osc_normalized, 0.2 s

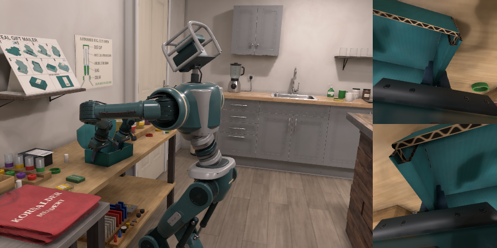R 564 -111 19, 36 2 -93, -5 100 0, 9. L 541 113 31, 36 0 -93, -5 100 -2, 10. Base. Camera -606 1353 574, 43 -88 -20, -89 -45 4

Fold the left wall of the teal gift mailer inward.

[0.000, 0.000, 0.000, 0.000, 0.000, 0.000, 1.00, 0.000, -0.002, -0.063, 0.022, 0.002, -0.009, 1.00, 0.000, 0.000, 0.000]
